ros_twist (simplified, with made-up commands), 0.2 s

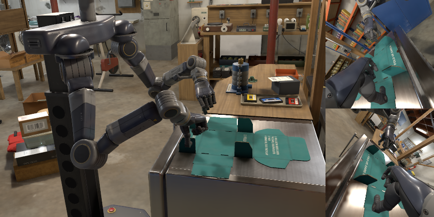R 482 -155 917, 22 13 -97, 20 97 17, 32, tips 16 14 108, 16 79 108, 6 43 74, -10 40 66, -21 39 60. L 474 105 915, 23 -11 -97, -26 95 -17, 32, tips 16 -14 108, 16 -78 108, 6 -44 74, -10 -40 66, -21 -39 60. Base. Camera 693 -1168 1438, -28 89 -36, 96 29 -5

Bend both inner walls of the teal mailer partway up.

right_twist: {linear: {x: 0.113, y: -0.173, z: -0.027}, angular: {x: -0.25, y: 0.17, z: -0.06}}
right_gripper: {position: 0.032}
right_thumb: {thumb_x: 0.000, thumb_y: 0.005, thumb_z: 0.001}
right_index: {index_x: 0.000, index_y: 0.000, index_z: 0.000}
right_middle: {middle_x: 0.000, middle_y: 0.000, middle_z: 0.000}
right_ring: {ring_x: 0.000, ring_y: 0.000, ring_z: 0.000}
right_little: {little_x: 0.000, little_y: 0.000, little_z: 0.000}
left_twist: {linear: {x: 0.102, y: 0.180, z: -0.027}, angular: {x: 0.23, y: 0.23, z: 0.04}}
left_gripper: {position: 0.031}
left_thumb: {thumb_x: 0.000, thumb_y: 0.000, thumb_z: 0.000}
left_index: {index_x: 0.000, index_y: 0.000, index_z: 0.000}
left_middle: {middle_x: 0.000, middle_y: 0.000, middle_z: 0.000}
left_ring: {ring_x: 0.000, ring_y: 0.000, ring_z: 0.000}
left_little: {little_x: 0.000, little_y: 0.000, little_z: 0.000}
cmd_vel: {linear: {x: 0.000, y: 0.000}, angular: {z: 0.00}}
